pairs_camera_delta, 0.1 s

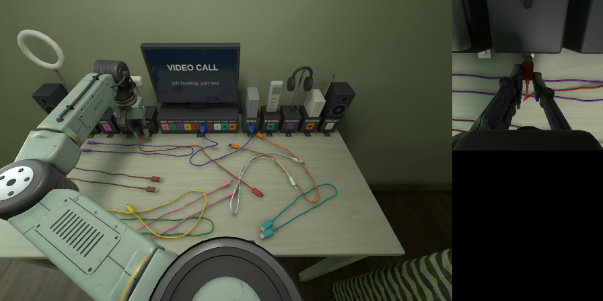R -319 -70 737, 0 60 80, 100 0 1, 16. Base. Head 0 50. Camera 573, 0 -65 -76

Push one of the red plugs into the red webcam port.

position x=+0 y=-2 z=+1 grip=-10 | base forward=+0 left=+0 turn_left=+0.0
